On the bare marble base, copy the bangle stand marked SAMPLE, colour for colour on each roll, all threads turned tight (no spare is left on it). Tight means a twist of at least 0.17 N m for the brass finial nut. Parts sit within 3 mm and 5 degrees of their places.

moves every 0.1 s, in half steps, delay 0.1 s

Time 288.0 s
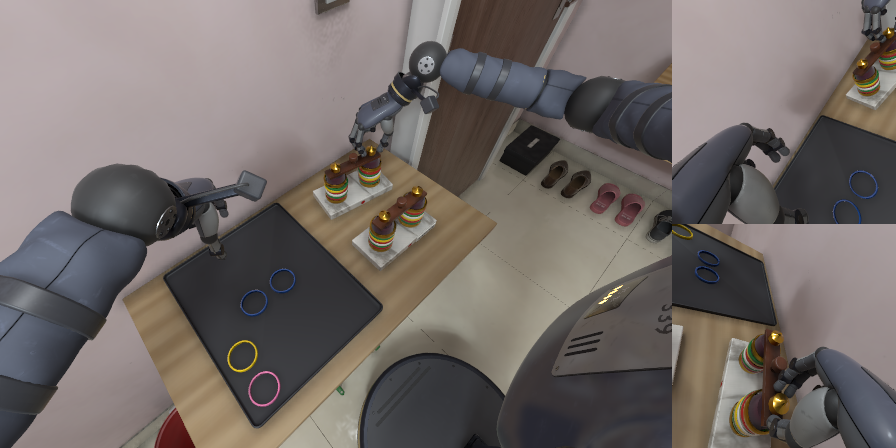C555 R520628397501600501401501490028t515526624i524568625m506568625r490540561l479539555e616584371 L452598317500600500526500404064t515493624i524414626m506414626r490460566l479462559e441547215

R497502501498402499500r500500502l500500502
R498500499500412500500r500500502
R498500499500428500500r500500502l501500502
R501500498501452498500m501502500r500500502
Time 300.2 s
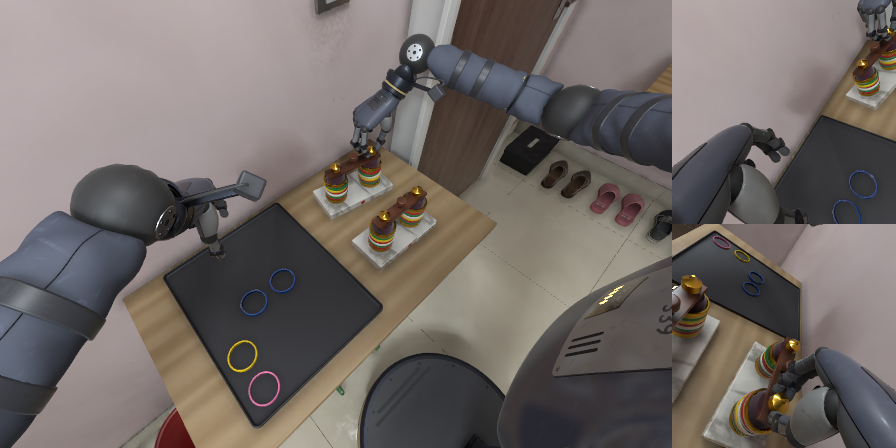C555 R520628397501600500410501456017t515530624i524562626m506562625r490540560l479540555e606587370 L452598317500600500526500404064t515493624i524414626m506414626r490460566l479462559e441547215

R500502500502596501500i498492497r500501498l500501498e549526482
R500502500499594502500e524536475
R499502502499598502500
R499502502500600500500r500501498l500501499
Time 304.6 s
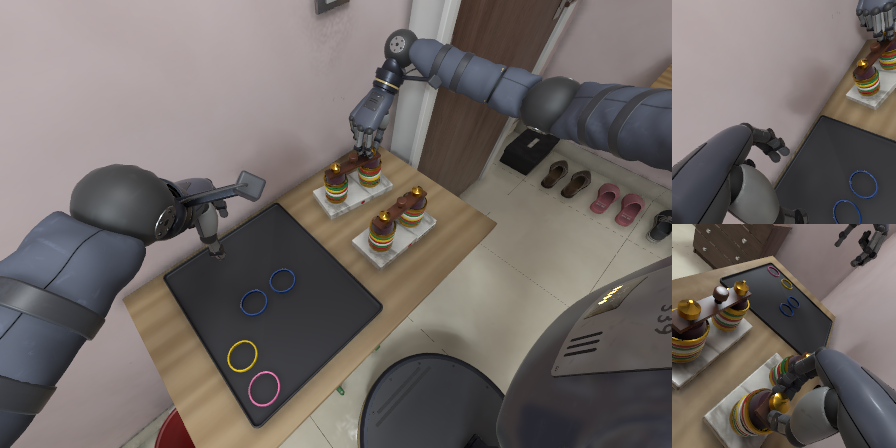C555 R520628397501600500429500430017t515531624i524562626m506563625r490540561l479540555e595583371 L452598317500600500526500404064t515493624i524414626m506414626r490460566l479462559e441547215

R500500500500598500500
R499500502500598500500r500501497l500501498
R499500502500596500500
R500500500499596502500
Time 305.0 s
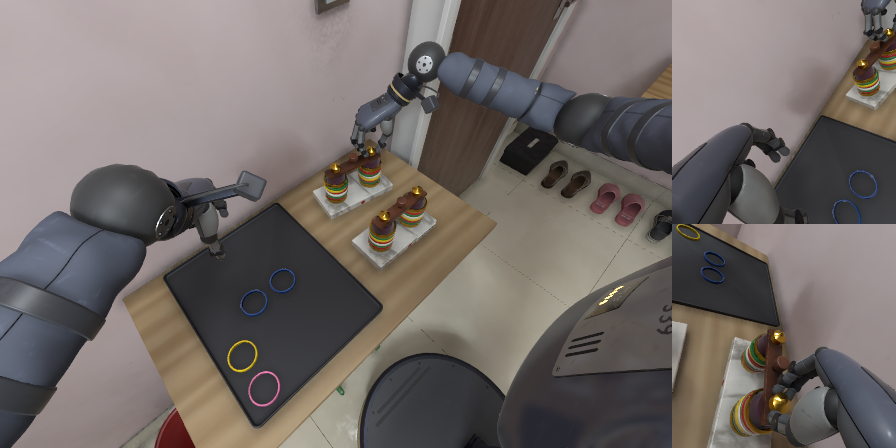C555 R520628397501600501401501486017t515531624i524562626m506563625r490540559l479540553e613590368 L452598317500600500526500404064t515493624i524414626m506414626r490460566l479462559e441547215

R499500502499596502500m500493497r500501499l500501498
R499500502500598500500
R499500502500600500500
R499500502502600501500r499501499
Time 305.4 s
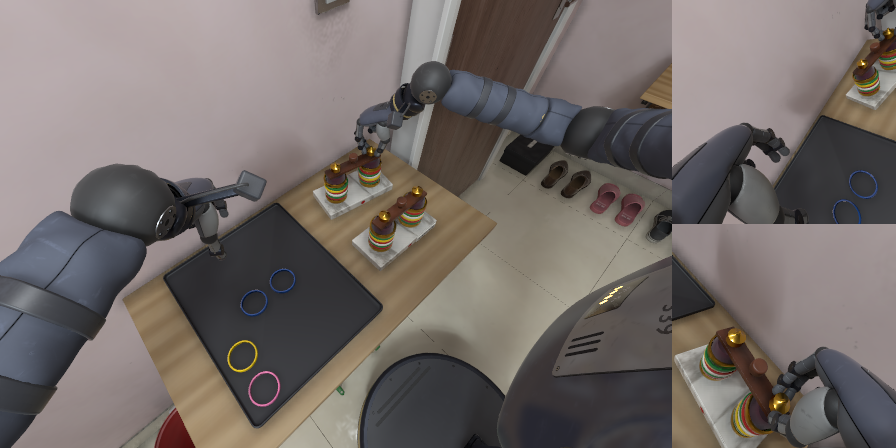C555 R520628397500600500422500563017t515530624i523562626m506563625r490541557l478541551e617594365 L452598317500600500526500404064t515493624i524414626m506414626r490460566l479462559e441547215

R501500503503586499500
R501500503501570498500e446512490
R501498503499542497500
R501498503501516498500
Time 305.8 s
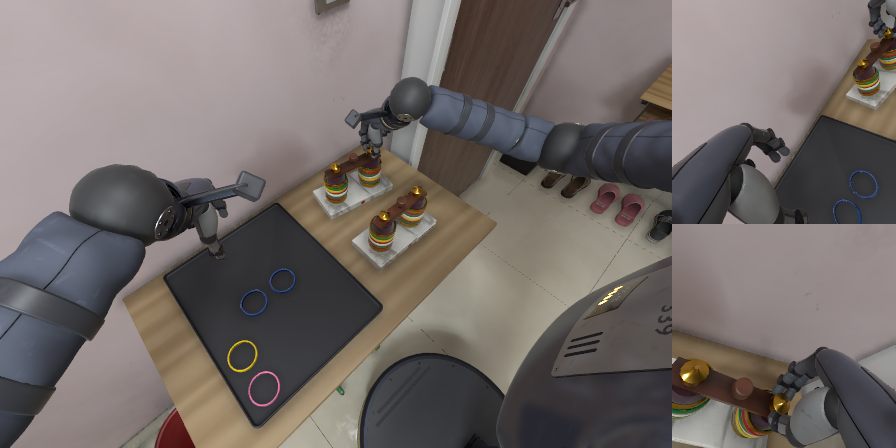C555 R520628397500600500470500596017t515530624i523561626m506562625r490542556l478542551e606600362 L452598317500600500526500404064t515493624i524414626m506414626r490460566l479462559e441547215

hold
hold
Rt501513497i499495498m500494498r500501500
R502500501498494499500t500505499i500498499m500498499
R502498501498474499500t500499500i500501500m500501500r500499500
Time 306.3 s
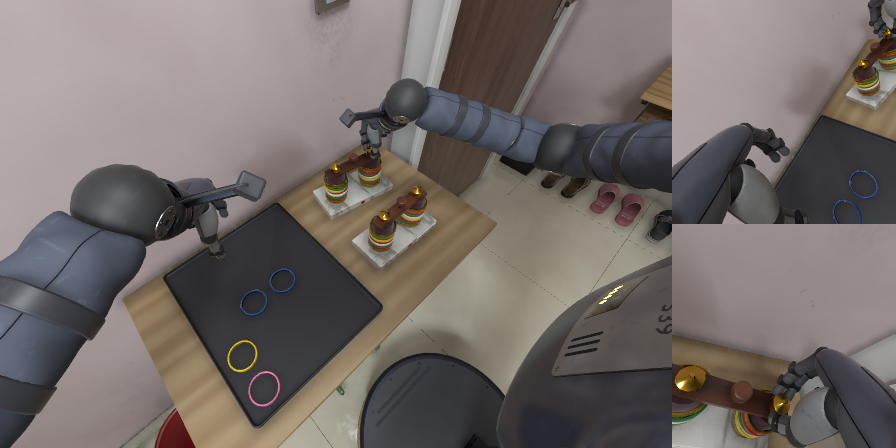C555 R520628397500600501474499596017t515530624i523561626m506562625r490542556l478542551e604600361 L452598317500600500526500404064t515493624i524414626m506414626r490460566l479462559e441547215

R502498501500450500500t500498500i500502500m500502500r500499500
R502498501500426500500t500497500i500503500m500503500
R502500501498408499500t499497500i500504500m500504500
R500500500498400499500i500505500m500504500r500500503l500499503
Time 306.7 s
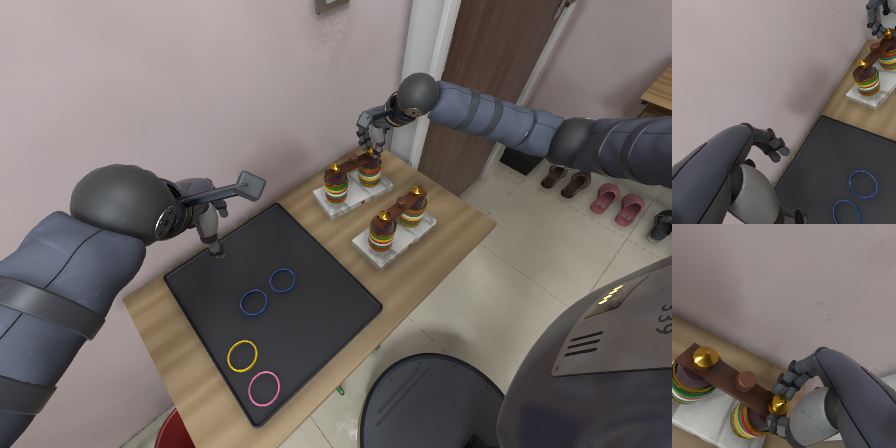C555 R520628397500600500450500586021t515527625i524563626m506564625r490542556l478542551e612597363 L452598317500600500526500404064t515493624i524414626m506414626r490460566l479462559e441547215

R500498500499400502500t500499500r500499504
R500498500499402502500l501498506
R500500500499404502500r500499506l500499504
R500500500497402501500l500500502
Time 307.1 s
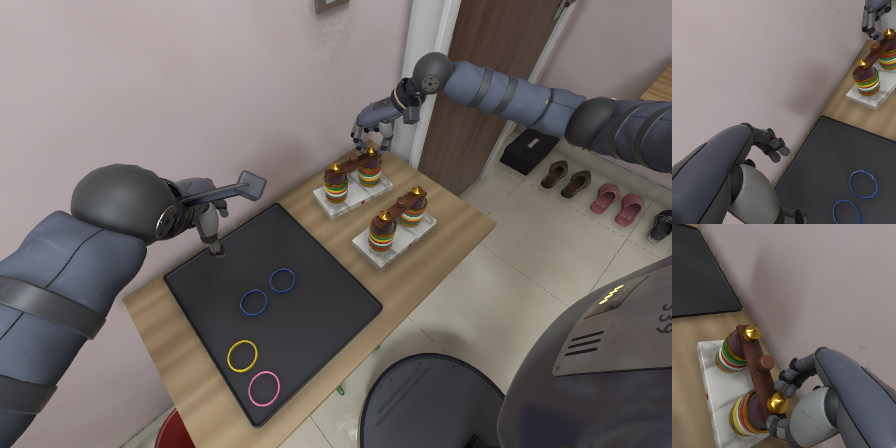C555 R520628397501600501405501531028t515525625i524568626m506568625r490541559l478541553e617590368 L452598317500600500526500404064t515493624i524414626m506414626r490460566l479462559e441547215

R498500499497400501500r500500504l500500502
R498500499499402502500r500500502
R498500499500404500500r500500502
R498500499500416500500r500500501l501500502
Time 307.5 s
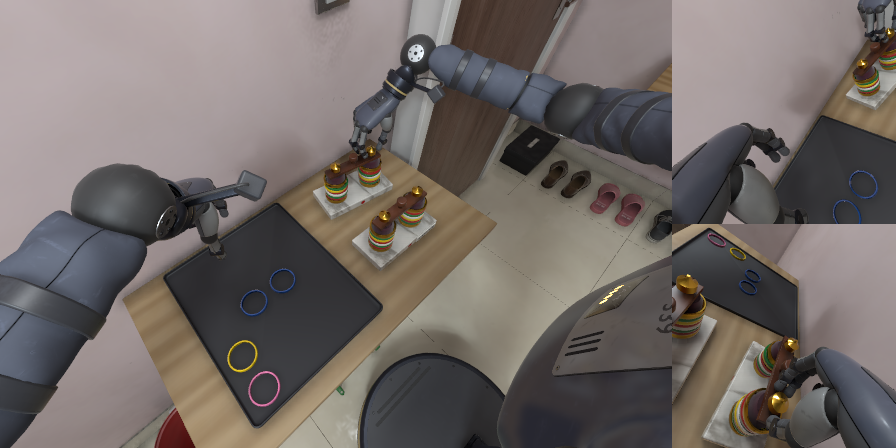C555 R520628397500600500413501450028t515525625i524569626m506568625r490540565l478540558e605586371 L452598317500600500526500404064t515493624i524414626m506414626r490460566l479462559e441547215

R499500497500432500500
R501500498500460500500
hold
hold
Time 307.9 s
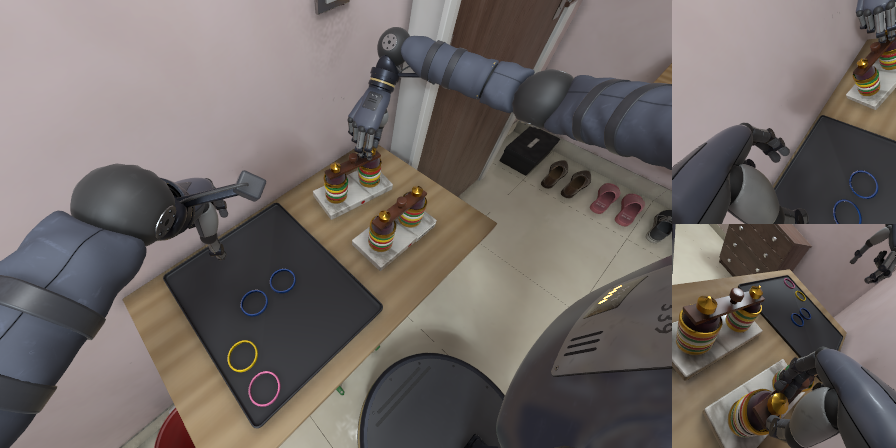C555 R520628397499600500446500416028t515525625i524569626m506568625r490540566l479539559e590580371 L452598317500600500526500404064t515493624i524414626m506414626r490460566l479462559e441547215

R502502501
hold
hold
Rt500506500i500494500m500495500
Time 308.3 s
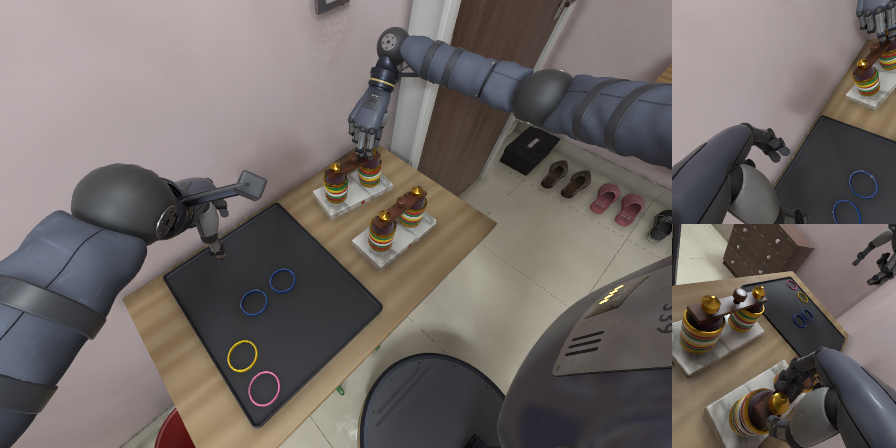C555 R520628397500600500448500415028t515525625i524569626m506568625r490540566l479540559e589580371 L452598317500600500526500404064t515493624i524414626m506414626r490460566l479462559e441547215

hold
Rt500506500i500494500m500495500
Rt500501500i500494500m500495500
Rt500504499i500498499m500499499
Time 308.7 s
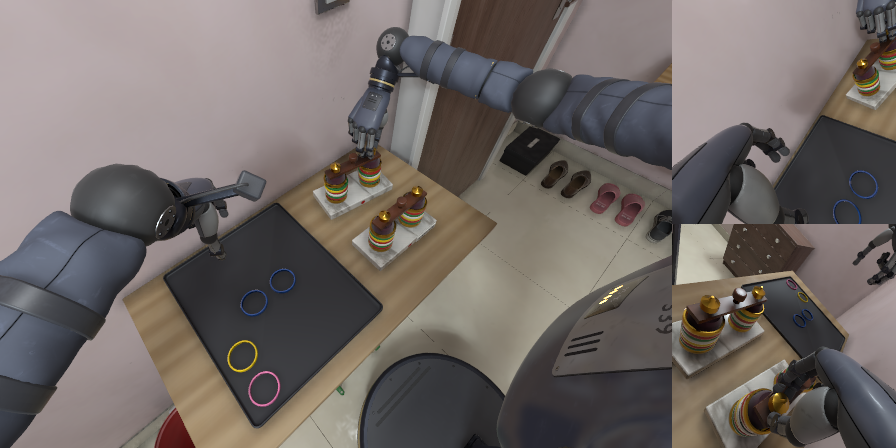C555 R520628397500600500448500415020t515529625i524564626m506564626r490540566l479540559e589580371 L452598317500600500526500404064t515493624i524414626m506414626r490460566l479462559e441547215

Rt501510497i499496498m500496498r500500498l500500499
Rt501516495i499494497m500495497r500500497l500500497
Rt502516495i499493498m499494497
R500498500500510500500m499493497r500500497
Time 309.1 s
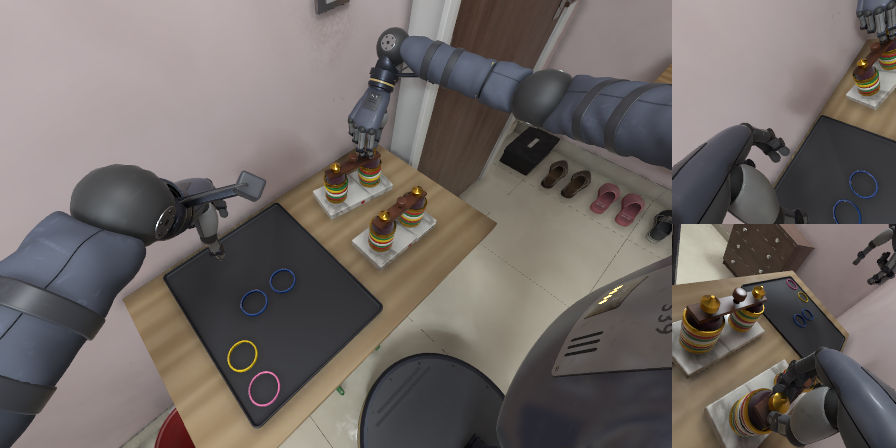C555 R520628397500600500448500415018t515530624i524563625m507563625r490540565l479540558e589580371 L452598317500600500526500404064t515493624i524414626m506414626r490460566l479462559e441547215

R499498497500534500500t501514496r500500497l501501498
R501500498500560500500i498492498m500493498l501501498
R500500500500582500500m500494498r500500497l501501498
R500500500500594500500l500500498
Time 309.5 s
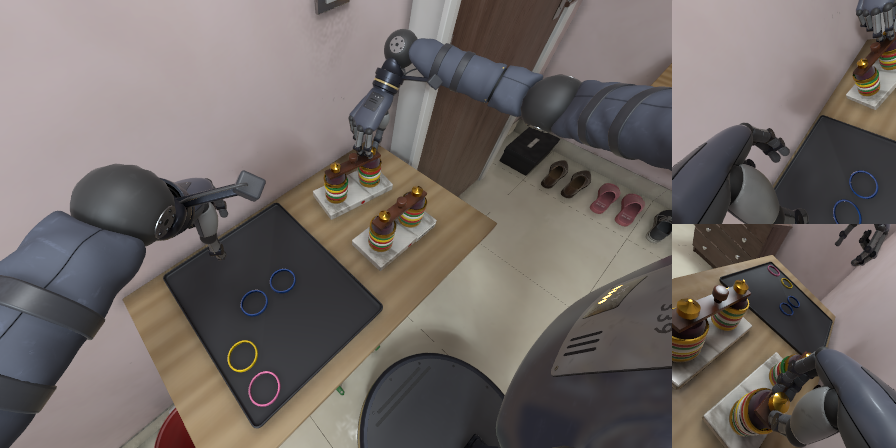C555 R520628397500600500434501425016t515531624i524562625m506562625r490540561l479540556e598583371 L452598317500600500526500404064t515493624i524414626m506414626r490460566l479462559e441547215

R500500500500598500500r500501497l500500498e586520491
R500500500500598500500
R498500499499596502500r500501498l500501498e545528480
R498500499501596503500
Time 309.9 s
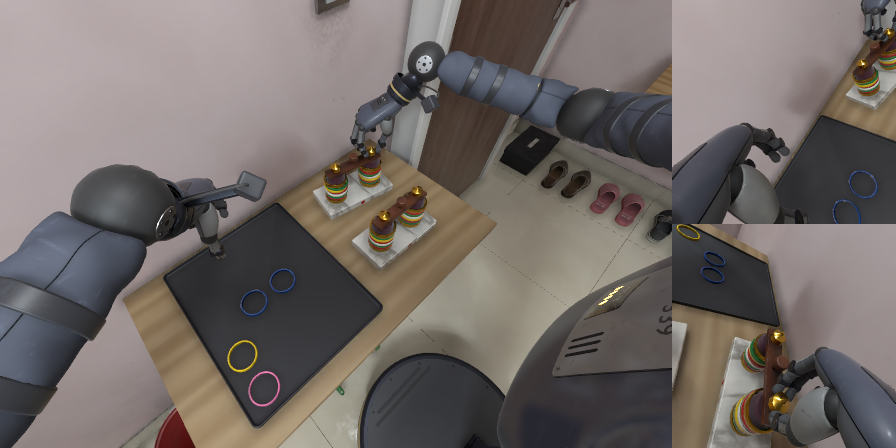C555 R520628397501600500400501495017t514531624i524562625m506562625r490541558l479541553e615588369 L452598317500600500526500404064t515493624i524414626m506414626r490460566l479462559e441547215

R498500499500598500500e499536478
R498500499500598500500t503515496r500501499
R499500502500600500500
R499500502501594498500
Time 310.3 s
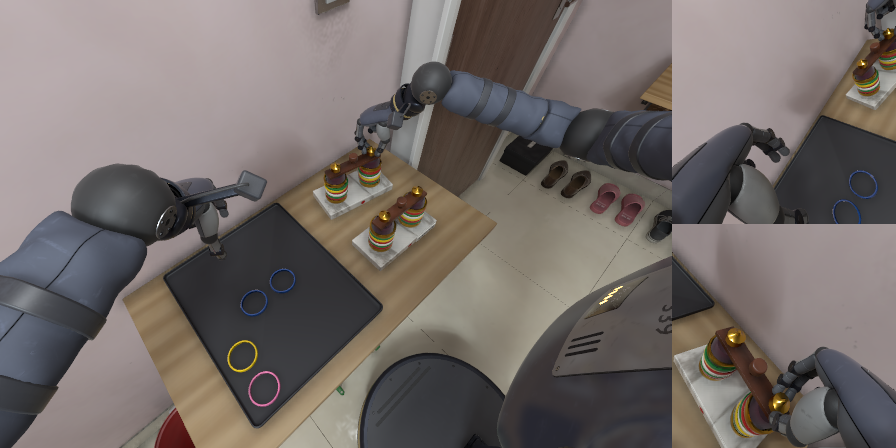C555 R520628397500600500422500563016t514531624i524562625m506562625r490541557l478541552e616596364 L452598317500600500526500404064t515493624i524414626m506414626r490460566l479462559e441548215

R499500502501580498500r499501499
R499500502501558498500
R499500502499528497500
R499500502499508497500
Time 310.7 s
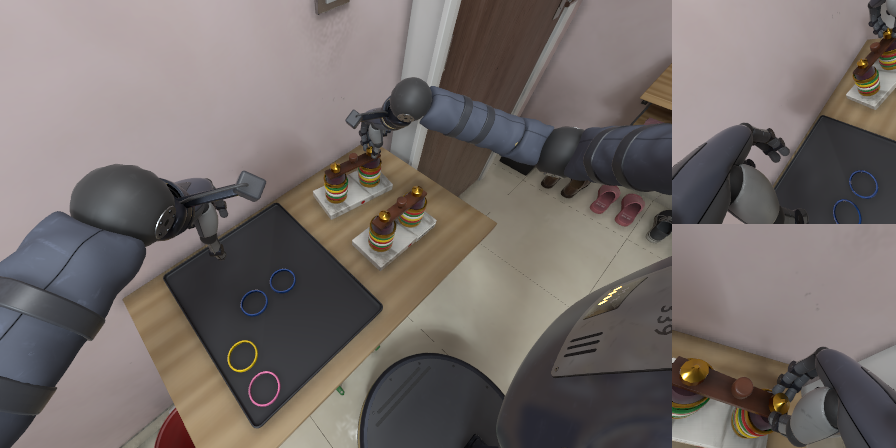C555 R520628397499600501470499595017t514530625i524561625m506562625r490542556l478542551e605602360 L452598317500600500526500404064t515493624i524414626m506414626r490460566l479462559e441547215

hold
hold
Rt502509498i499496499m500497499
R500500500499494497500t500502500i500499500m500499500
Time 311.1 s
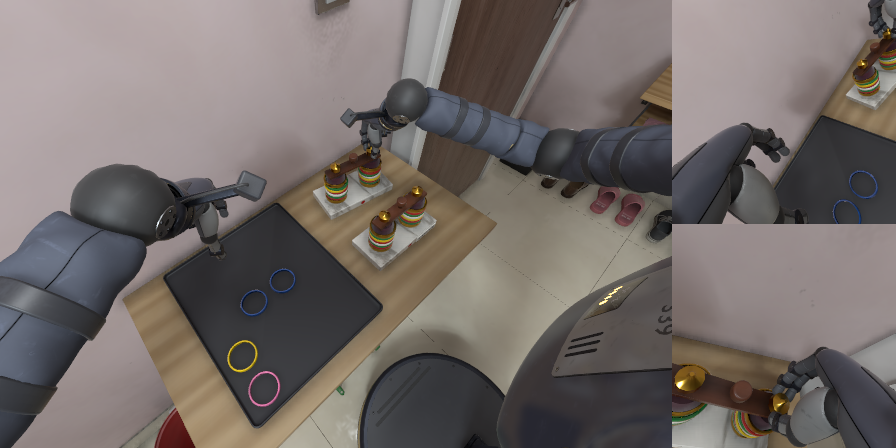C555 R520628397500600501474499596017t514530625i524561625m506562625r490543556l478542551e604602360 L452598317500600500526500404064t515493624i524414626m506414626r490460566l479462559e441547215

R500500500499474497500t500499500i500501500m500501500
R500500500498450499500t500498500i500503500m500503500
R502498501498426499500t500497500i500504500m500504500
R502498501500410500500t500496500i500505500m500505500r500499501l500499501
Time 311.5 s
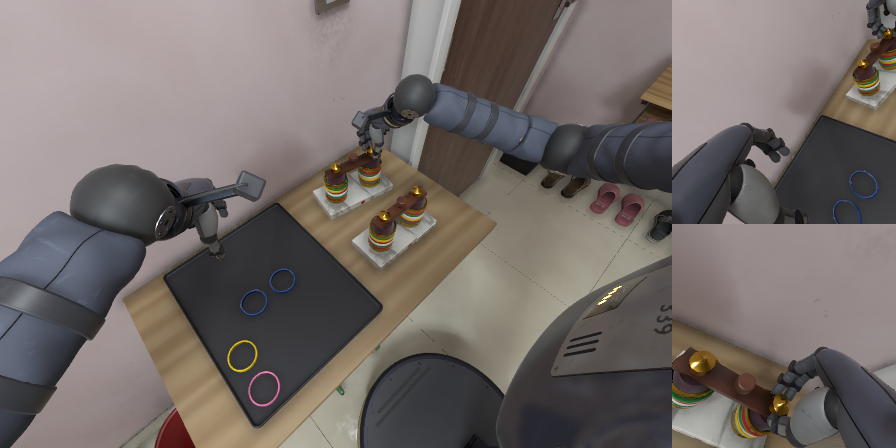C555 R520628397501600500449500586022t514527625i524564626m506564625r490543556l478542551e608600361 L452598317500600500526500404064t515493624i524414626m506414626r490460566l479462559e441547215

R502498501500402500500t500497499i500504500m500503500r501497503l500498504
R502500501498400499500t501499499r500498506l500499503
R499500502497402501500m501500500l501498503
R499500502497404501500r500500503l501499504
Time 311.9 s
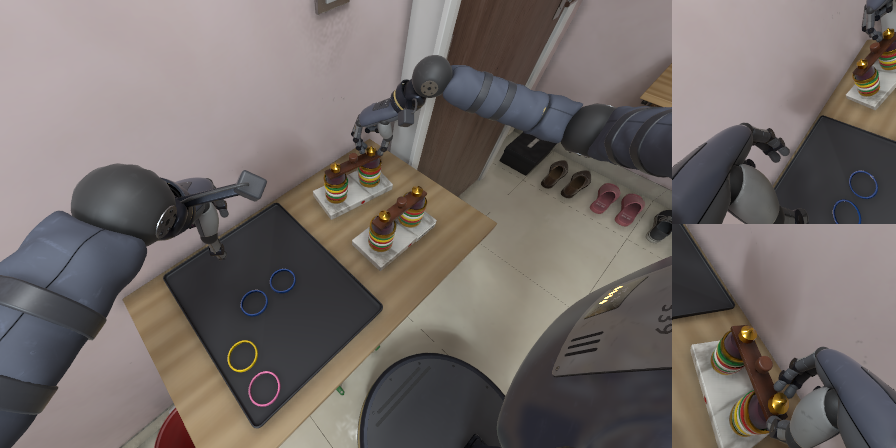C555 R520628397502600501405501530028t514525624i524568626m506568625r490540560l478540554e617594366 L452598317500600500526500404064t515493624i524414626m506414626r490460566l479462559e441547215

R502500501497404501500r500500502l501499504
R500500500497402501500r500500502l500501503
R498500499498402499500r500500502l500500502
R498500499500402500500r500500502
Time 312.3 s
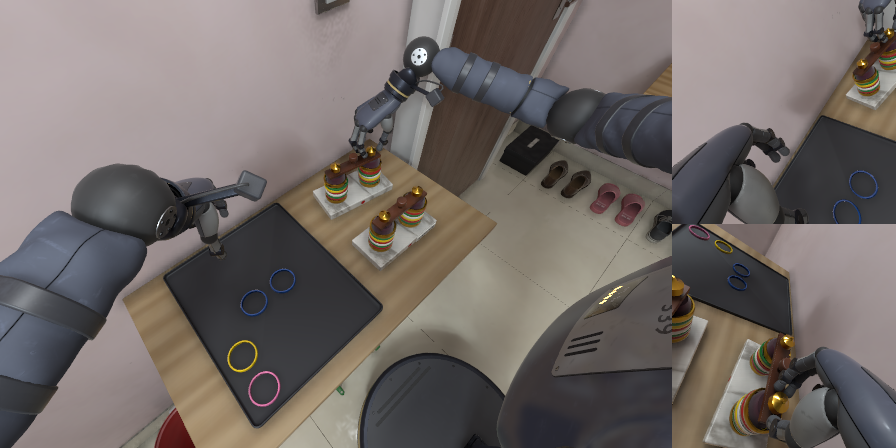C555 R520628397501600500409501459028t515525624i524568626m507568625r490540563l478539558e609588370 L452598317500600500526500404064t515493624i524414626m506414626r490460566l479462559e441547215

R498500499499416502500r500500502
R499500497500434500500m500502501
R502500496501460498500m500503501
hold
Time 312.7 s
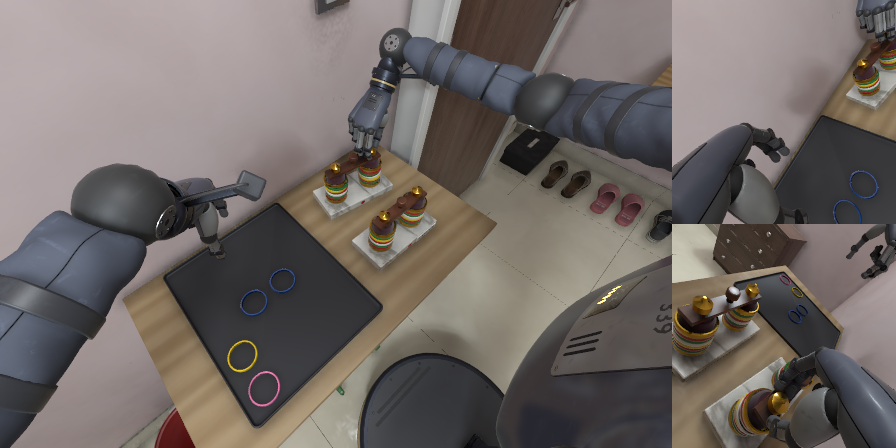C555 R520628397500600500446500416028t515525624i524568626m507568625r490540566l478539559e591581371 L452598317500600500526500404064t515493624i524414626m506414626r490460566l479462559e441547215

hold
hold
hold
Rt500502501i500496500m500496500
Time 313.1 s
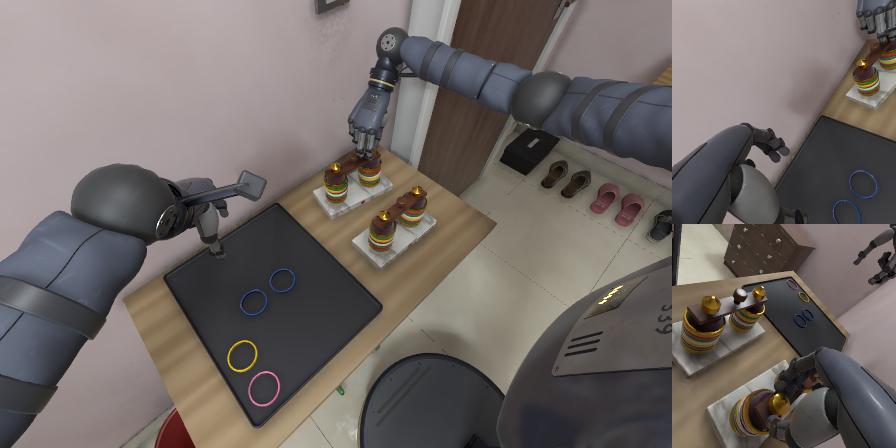C555 R520628397500600500448500415029t515525624i524568626m506569626r490540566l478539559e589580371 L452598317500600500526500404064t515493624i524414626m506414626r490460566l479462559e441547215

Rt500504501i500494500m500494500
Rt500505500i500494500
Rt500506500i500494500m500494500
Rt500501500i500494500m500499500
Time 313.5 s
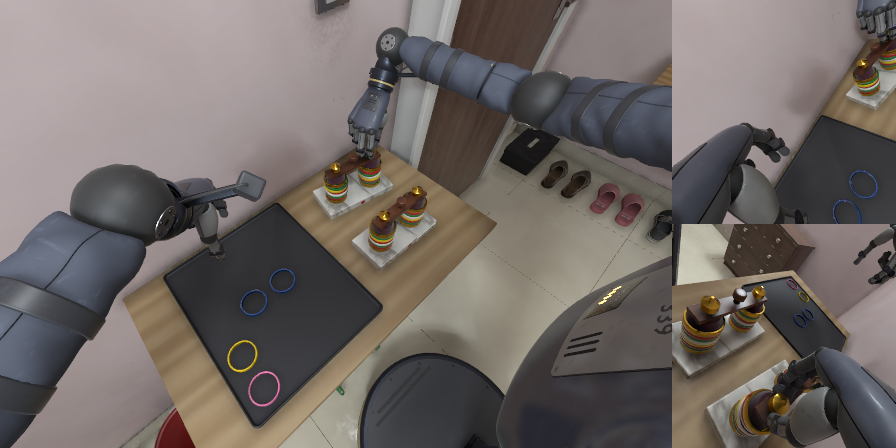C555 R520628397501600500448501415020t515528625i524563626m506564626r490540566l478539559e589580371 L452598317500600500526500404064t515493624i524414626m506414626r490460566l479462559e441547215

Rt501505499i500497499m500497499
Rt501511497i499496498m500495497r500501498l501501498
Rt501514496i499495498m499493497r500500497
R499500502500502500500i499494498l501501497
R500500500500522500500t501514496i499492498m499492497r500500497
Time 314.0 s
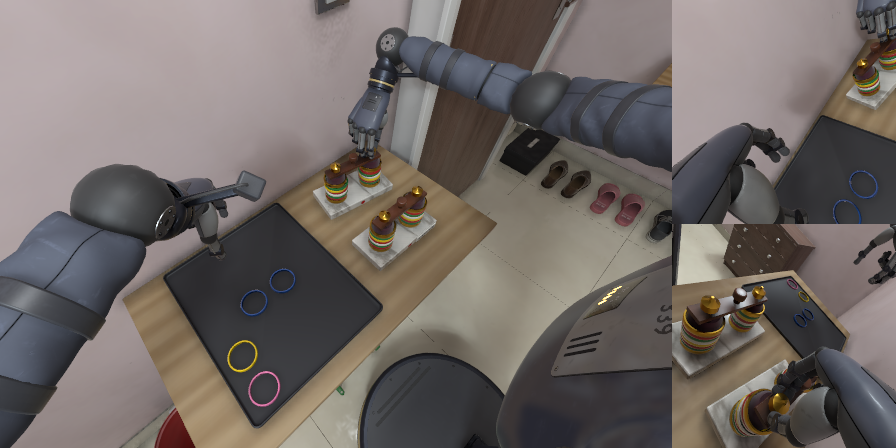C555 R520628397501600500448501415017t515530625i524562626m506563625r490541564l479539558e589580371 L452598317500600500526500404064t515493624i524414626m506414626r490460566l479462559e441548215

R500498500500548500500r500500497l500500498
R500500500500572500500l500500498
R500500500502590501500t502514496i498492497r500500497l500500498e592532494
R500500500502596501500t502515496l500501498
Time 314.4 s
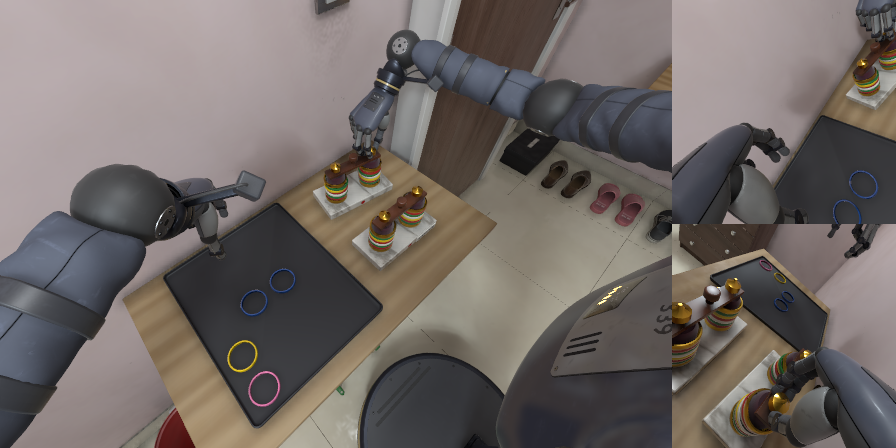C555 R520628397501600500423501436016t514531624i525561626m506561625r490540561l479540555e599585370 L452598317500600500526500404064t515493624i524414626m506414626r490460566l479462559e441547215

R500500500499598502500r500501497l500501498
R500500500499598502500l500501498
R500500500502596501500
R500500500500596500500r500501499l500501498
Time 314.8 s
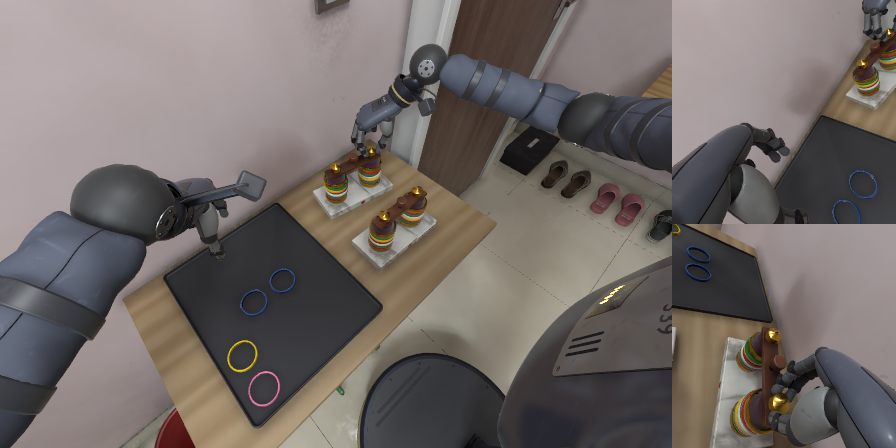C555 R520628397501600500400501495016t515531624i525561625m505561625r490541558l478541553e616590368 L452598317500600500526500404064t515493624i524414626m506414626r490460566l479462559e441547215

R500500500500598500500
R497500501500600500500
R499500502502598501500m501494498r499501499
R499500502502586501500
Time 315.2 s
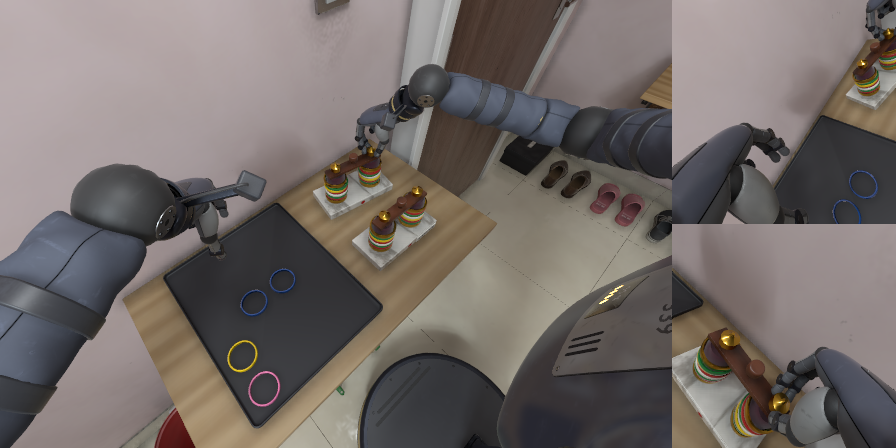C555 R520628397501600500429501570016t514531625i525561625m505561625r490542557l478542551e615595365 L452598317500600500526500404064t515493624i524414626m506414626r490460566l479462559e441547215

R499500502501570498500
R499500502499542497500
R499500502499516497500
hold
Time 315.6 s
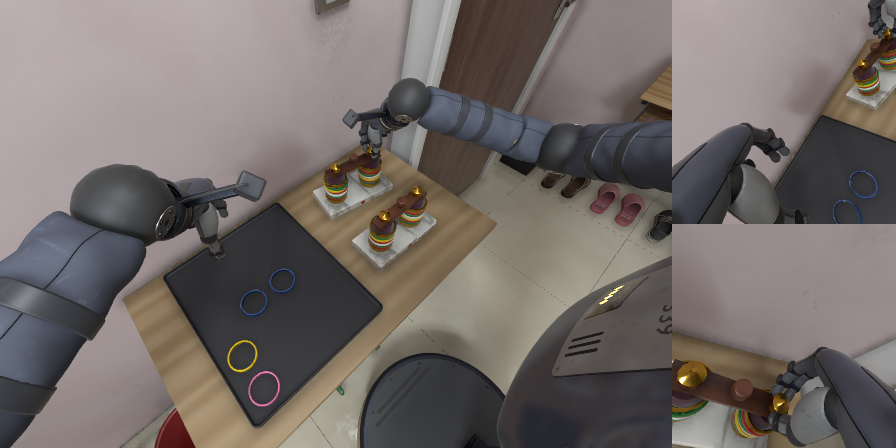C555 R520628397500600500472500596016t514530625i525561625m506562625r489542556l478542551e605600361 L452598317500600500526500404064t515493624i524414626m506414626r490460566l479462559e441547215

hold
R500500500500500500500t503513496m500495498
R500498500500496500500t501506499i499497499m500498499
R499498502498474499500t500499500i500501500m500501500
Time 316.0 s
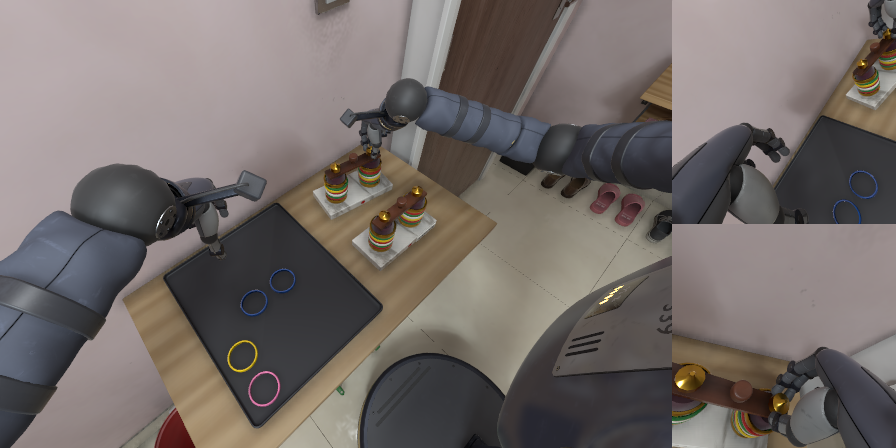C555 R520628397500600501473499596016t514530625i525561625m507562625r489542556l478542551e604600361 L452598317500600500526500404064t515493624i524414626m506414626r490460566l479462559e441547215

R499498502498450499500t500498500i500502500m500502500
R500498500500426500500t500498500i500503500m500503500
R503500499500410500500t500497500i500504500m500504500
R503500499498402499500t500496499i500506500m500505500r500500503l500499503
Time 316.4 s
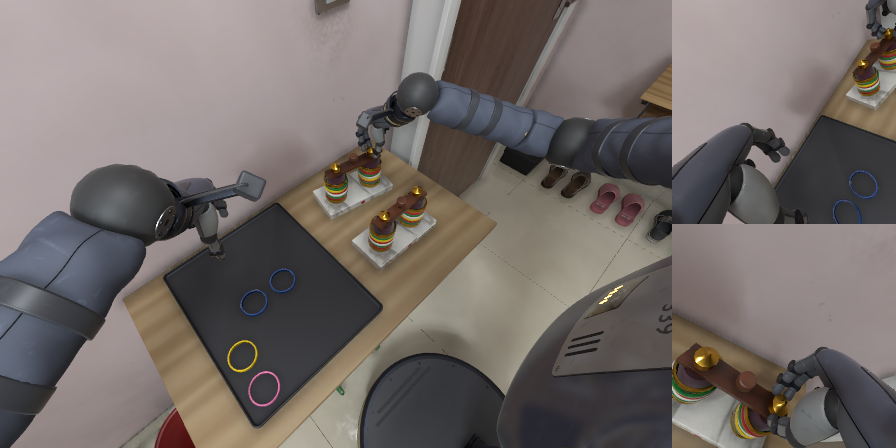C555 R519628397500600500442500581021t514527625i525563625m506564625r489542556l478542551e612598363 L452598317500600500526500404064t515493624i524414626m506414626r490460566l479462559e441547215

R502498501498400499500t500498499i499504500r500499504
R501498503499402502500r501497504l501498506
R502500501499404502500t501501500r500499505l500499503
R500500500497404501500r500500504l500500503
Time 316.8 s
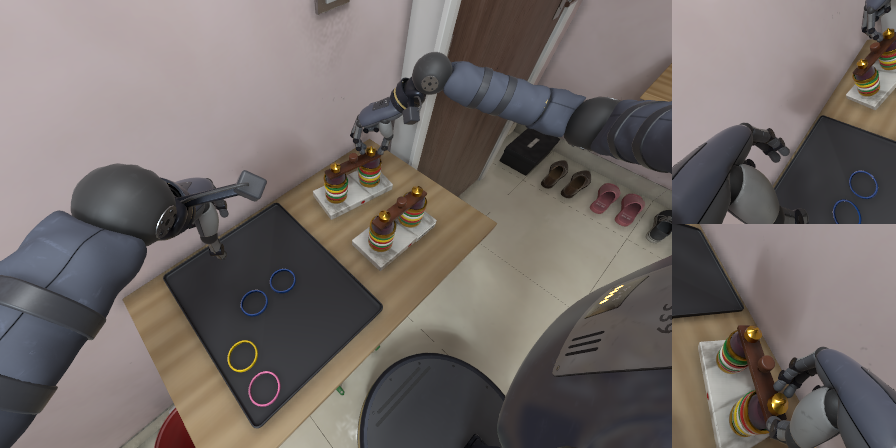C555 R520628397501600501402501521029t514524624i524568625m506569625r490541560l478541554e617590368 L452598317500600500526500404064t515493624i524414626m506414626r490460566l479462559e441547215

R498500499498402499500r500500504l500500502
R498502499498402499500r500500502
R498502499500402500500r500500502
R500500500499416502500l501500501
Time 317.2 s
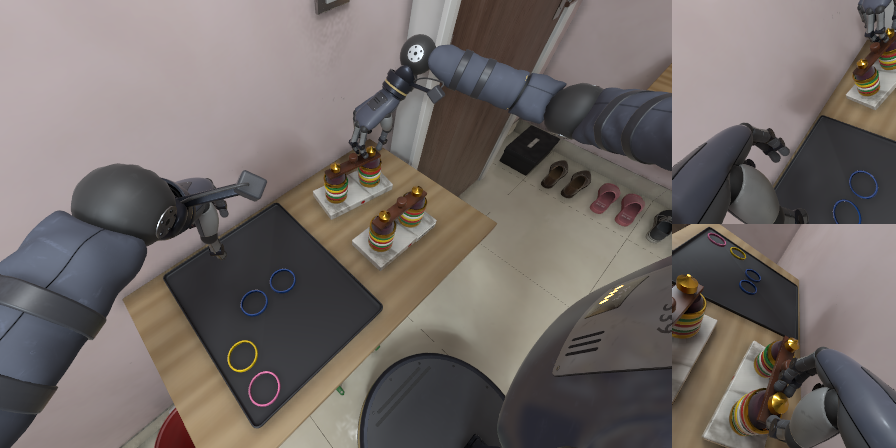C555 R520628397501600500413501450028t515525624i524568625m506569625r490540565l478540558e605586371 L452598317500600500526500404064t515493624i524414626m506414626r490460566l479462559e441547215

R499500497498434499500r500500501
R499500497501462498500
R501500498501486498500l500499501
hold
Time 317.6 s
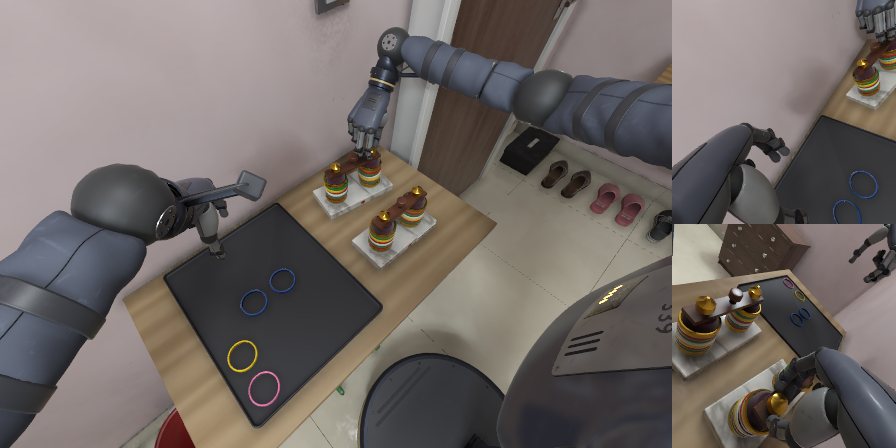C555 R519628397500600500447500415028t515525624i524568625m506568625r490541566l479540559e590580371 L452598317500600500526500404064t515493624i524414626m506414626r490460566l479462559e441547215

hold
hold
hold
Rt500505500i500495500m500495500
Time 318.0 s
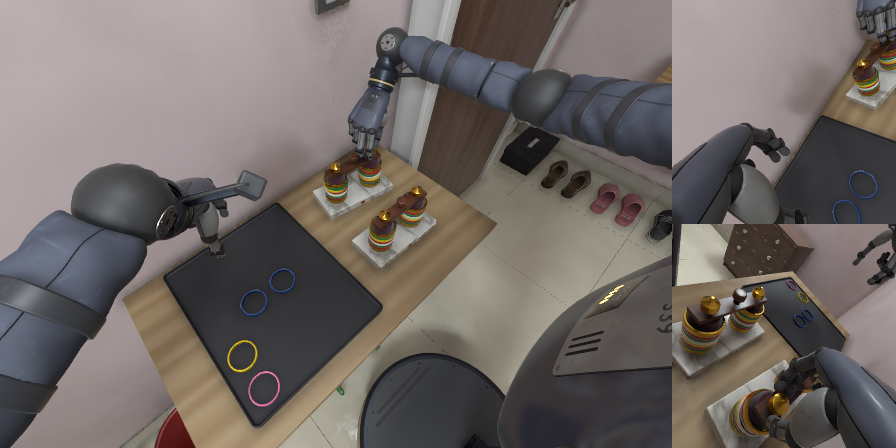C555 R520628397500600500448500415028t515525624i524568625m506569625r490540566l478539559e589580371 L452598317500600500526500404064t515493624i524414626m506414626r490460566l479462559e441547215

hold
Ri500495500m500495500
Rt500499500i500495500m500495500
Ri500499500m500495500
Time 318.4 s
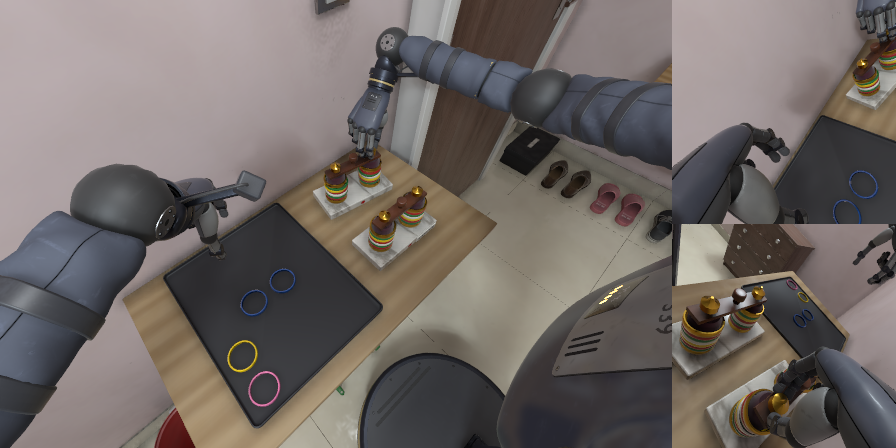C555 R520628397500600500448500415021t515528624i524564626m506564625r490540566l478539559e589580371 L452598317500600500526500404064t515493624i524414626m506414626r490460566l479462559e441547215

Rt500503499i500498499m500499499
Rt501510498i499497499m500498498r500500499l501500499
Rt501512497i499495498m499496497r500500497l501501497
R502500501500510500500t501510498
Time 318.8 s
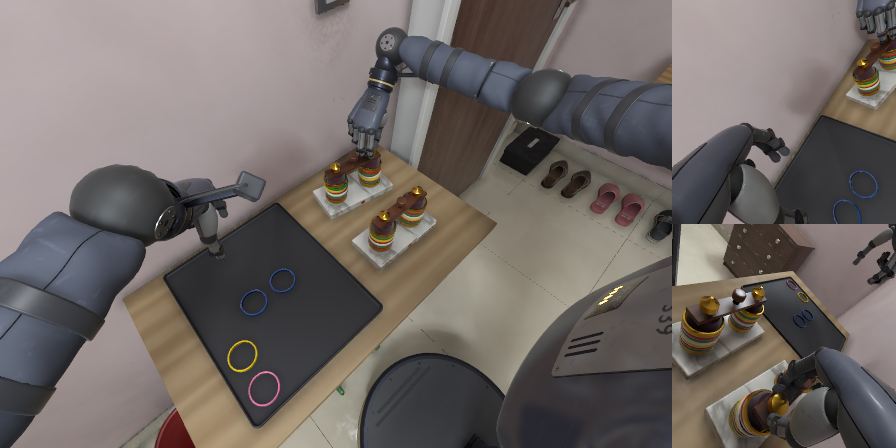C555 R520628397501600500448500415020t515528624i524563625m507562626r490540566l478539559e589580371 L452598317500600500526500404064t515493624i524414626m506414626r490460566l479462559e441547215

R500500500502534501500i499494498m500495498r500500497
R500500500502560501500r500500497l501500498
R502500501500582500500t501509498l500500498
R502500501500594500500t501511497i499493498m500495498r500500497l500500498e594528495
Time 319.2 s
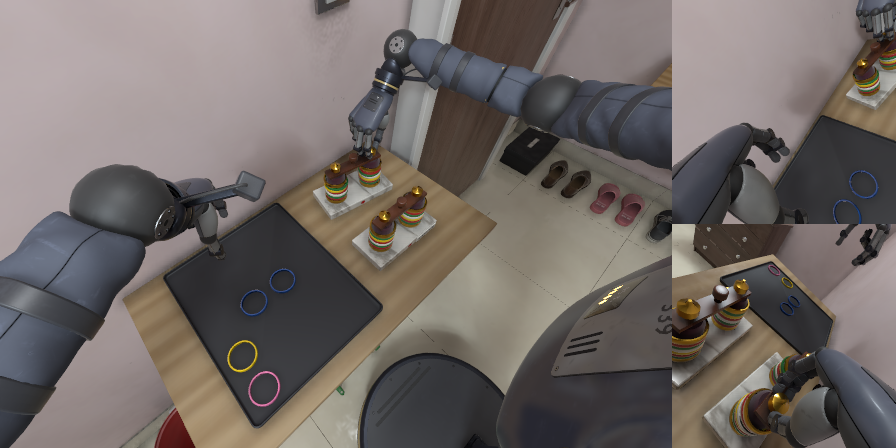C555 R520628397501600501434501425018t515530624i524563625m506562625r490540563l479540556e597583371 L452598317500600500526500404064t515493624i524414626m506414626r490460566l479462559e441547215

R500500500499598502500t502512497i499492498m499494498r500500497l500500498
R500500500501598503500t502513497l500501498
R500500500502596501500i498492498r500501497l500501498e544528480
R500500500500596500500t502513496l500501498
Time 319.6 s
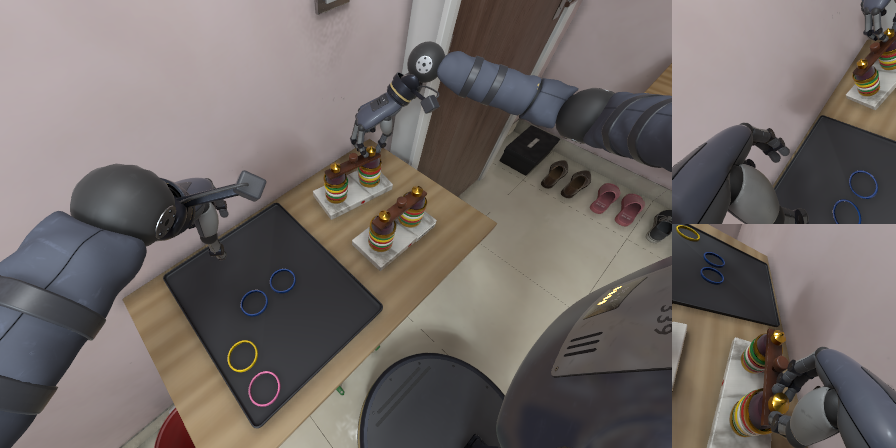C555 R520628397501600500400501495017t514530624i525562625m506562625r490540559l479540553e615588369 L452598317500600500526500404064t515493624i524414626m506414626r490460566l479462559e441548215

R500500500499598502500e499536478
R500500500502598501500
R500500500500600500500r500501499l500501499
R499500502500594500500
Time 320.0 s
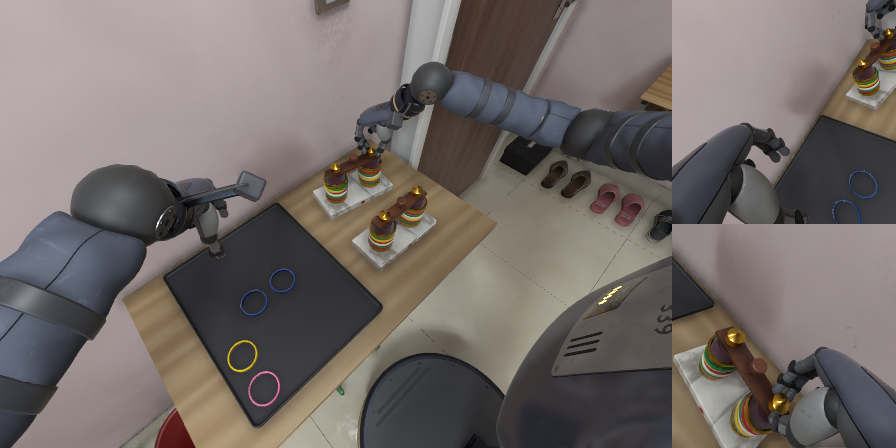C555 R520628397500600500422500563017t514530624i524562625m506562625r490541557l478541551e616596364 L452598317500600500526500404064t515493624i524414626m506414626r490460566l479462559e441548215

R499500502501578498500
R500500500501556498500
R500500500501530498500
Rt503511497i499493498m500496499r499501500
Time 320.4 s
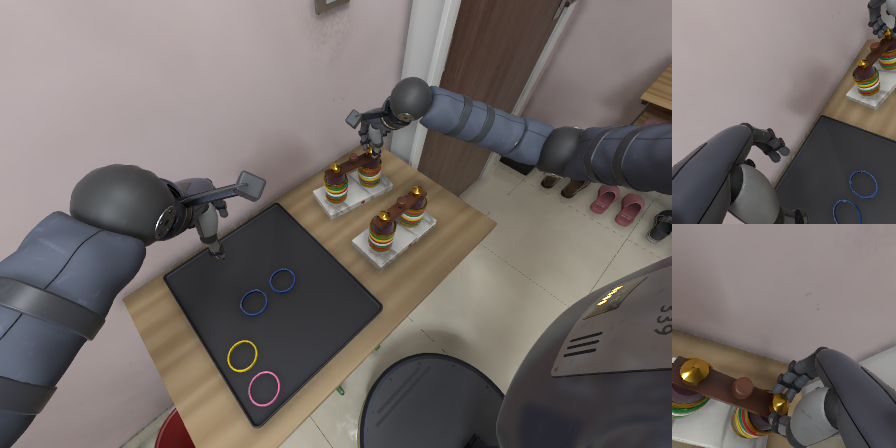C555 R520628397499600500470500595017t514530624i524562625m506561625r490542556l478542551e605602360 L452598317500600500526500404064t515493624i524414626m506414626r490460566l479462559e441547215

Rt503509498i499495498m501497499
hold
Rt501506499i499497499m500498499
Rt500501500i500499500m499500500
R500500500500490500500t500499500i500501500m499501500
